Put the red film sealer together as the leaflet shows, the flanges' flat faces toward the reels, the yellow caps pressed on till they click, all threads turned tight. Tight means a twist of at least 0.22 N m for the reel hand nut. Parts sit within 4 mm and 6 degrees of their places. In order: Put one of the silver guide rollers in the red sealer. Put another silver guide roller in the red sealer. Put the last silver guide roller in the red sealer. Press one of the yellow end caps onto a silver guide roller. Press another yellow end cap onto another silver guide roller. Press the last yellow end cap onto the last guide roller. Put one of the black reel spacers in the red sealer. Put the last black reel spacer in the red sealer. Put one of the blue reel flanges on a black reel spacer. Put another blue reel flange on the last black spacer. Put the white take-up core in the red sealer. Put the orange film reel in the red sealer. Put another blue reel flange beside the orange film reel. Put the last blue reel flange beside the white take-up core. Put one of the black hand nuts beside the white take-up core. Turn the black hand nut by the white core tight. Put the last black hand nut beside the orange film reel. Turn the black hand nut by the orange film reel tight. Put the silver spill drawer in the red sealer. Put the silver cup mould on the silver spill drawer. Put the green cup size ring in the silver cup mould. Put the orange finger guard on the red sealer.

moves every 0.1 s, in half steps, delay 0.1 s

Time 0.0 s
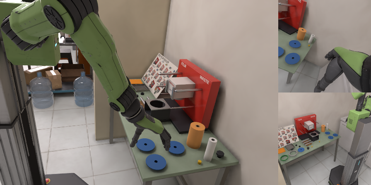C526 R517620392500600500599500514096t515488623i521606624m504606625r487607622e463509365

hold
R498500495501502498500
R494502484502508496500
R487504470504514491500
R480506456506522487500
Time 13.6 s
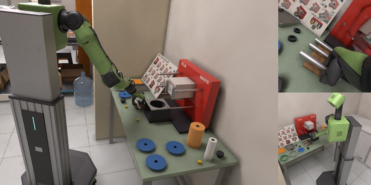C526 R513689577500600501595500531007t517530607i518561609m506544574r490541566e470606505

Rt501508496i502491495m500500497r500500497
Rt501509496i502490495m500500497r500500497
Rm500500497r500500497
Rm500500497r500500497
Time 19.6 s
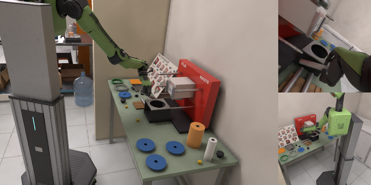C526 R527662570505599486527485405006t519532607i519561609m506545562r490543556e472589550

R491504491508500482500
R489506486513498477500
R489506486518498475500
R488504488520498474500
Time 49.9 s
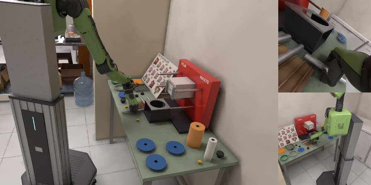C526 R505692559504600501540500408006t518531607i518560608m506544567r490541559e458600534

Ri502489494m500500497r500501498
R499496502
R499490502m500501498r500501499
R500484500499500497500
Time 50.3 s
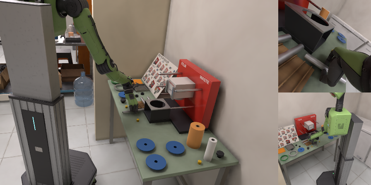C526 R505692559504600501540500409006t518531607i518560608m506544564r490542557e458600533

R500482500
R500482500
R500486500498498499500
R500490500
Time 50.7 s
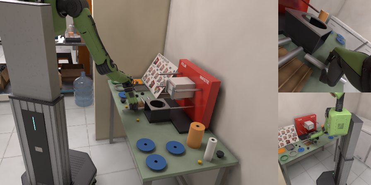C526 R505688559505600501541498409006t518531607i518560608m506545563r490543556e458600531

hold
R500496500
hold
hold
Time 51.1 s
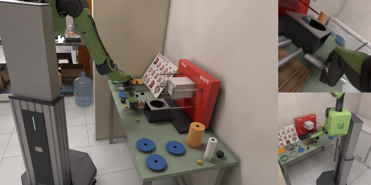C526 R505687559505600500541498409006t518531607i518560608m506545563r490543556e458599530

hold
R500488500499500497500
R499474502
R500456509498502495500
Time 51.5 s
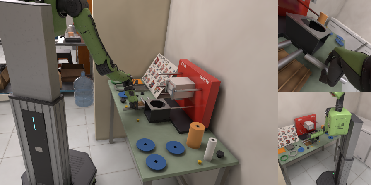C526 R505684559507600499541497409006t518531607i518560608m506545563r490543556e459599528

R505442522499504493500
R518432548503510488500
R532432565503518488500
R553440548492524494500
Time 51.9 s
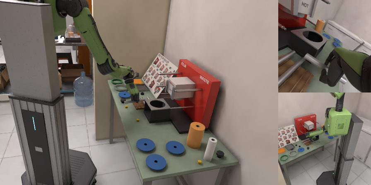C526 R509670568514599500534495406006t518531607i518560608m506545563r490543556e462597531

R570452516479522502500
R572468500483510508500
R563486498493496510500
R543494497499492508500
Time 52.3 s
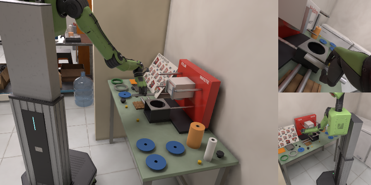C526 R524664570509599488527486405006t518531607i518560608m506545563r490543556e470591545

R523496497
R509496500500498500500
hold
hold
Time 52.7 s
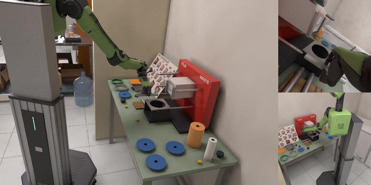C526 R527663569508599488529486405006t518531607i518560608m506545563r490543556e472590547

hold
hold
hold
Rt499510494
hold
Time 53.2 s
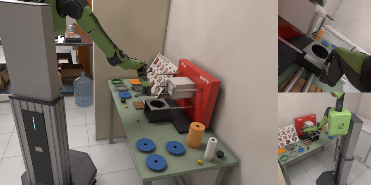C526 R527663569508599488529486405006t518531607i518560608m506545563r490543556e472590547

hold
R500500500501498498500
R500498500503494497500
R502498501503494497500
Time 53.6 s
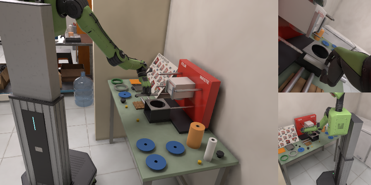C526 R527663569509599489530487406006t517531607i518561609m506545563r490543556e472591545

R506498501
R508500501
R507500503
R507498503503500499500
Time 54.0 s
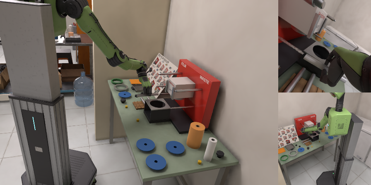C526 R528663569510599490532488406006t517531607i518561609m506545563r490543556e472590545

R507498503
R505498502
R507498503
R508500501
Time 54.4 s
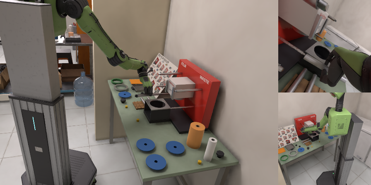C526 R530663570510599491532489406006t517531607i518561609m506545563r490543556e473590546

R508500501
R510498502502500501500
R500500500500500500500
hold
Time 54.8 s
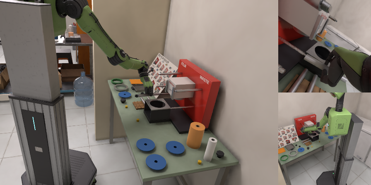C526 R531663570510599492532489406006t516532607i518561609m506545563r490543556e473589547

hold
hold
Rt502509495
hold
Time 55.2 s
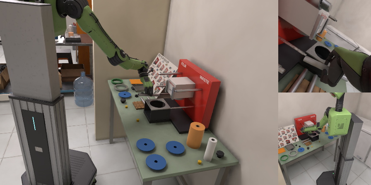C526 R530663570510599492532489406006t516532607i518561609m506545563r490543556e473589547

hold
R499498502
R495496502
R492496499
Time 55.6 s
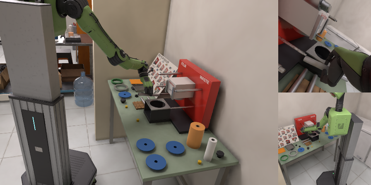C526 R530663570510599492532489406006t517532607i518561609m506545563r490543556e473589547

R493500497
R494500499500500500500
hold
hold
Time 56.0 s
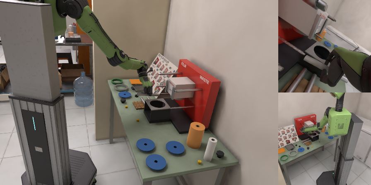C526 R529663570510599491532488406006t517532607i518560609m506545563r490543556e472590545

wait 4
R500500500502500496500
R500500500506502492500
R500500500508502488500
R501500498508502486500
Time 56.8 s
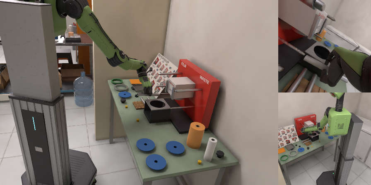C526 R529663570514599494530489405006t517532607i518560609m506545563r490543556e472591543

R503500499507502490500
R504500500504502495500
R507500503
R507500503
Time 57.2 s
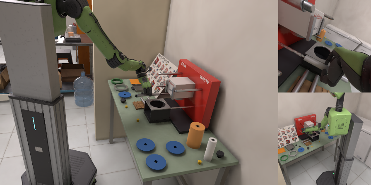C526 R530663570520598498529492405006t517532607i518560609m506545563r490543556e472591541

R507498503
R507498503
R508498501
R508500501500500500500
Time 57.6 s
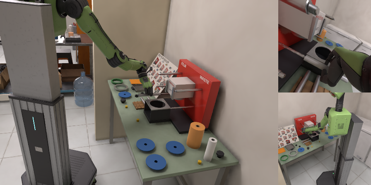C526 R532663571520598498529492404006t517532607i518560609m506545563r490543556e473590543

R507500503
R507500503
R507498503502500501500
R507498503
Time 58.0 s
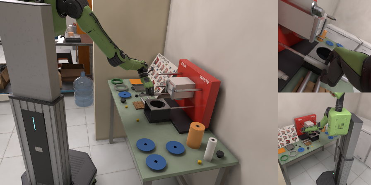C526 R534663571520598498529493404006t517532607i518560609m506545563r490543556e473590544

R510498502
R512500503503500499500
R512500503
R509498504503500499500
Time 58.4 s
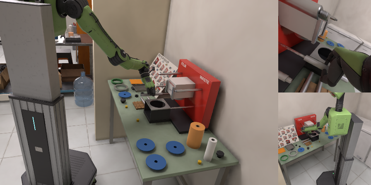C526 R536663572520598500528494404006t517532607i518560609m506545563r490543556e474589546

R507498503504498495500
R508500501506498492500
R508500501508500493500
R509498504508500493500
